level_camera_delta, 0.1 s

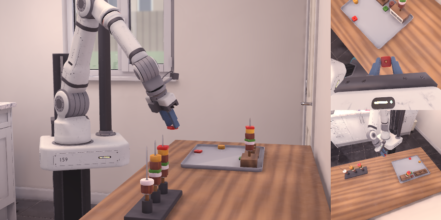R 24 251 1637, 39 87 32, 62 1 -78, 30. Base. Camera 432, 0 12 99, 100 0 0

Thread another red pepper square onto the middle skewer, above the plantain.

R481485446500517500499 B500500500
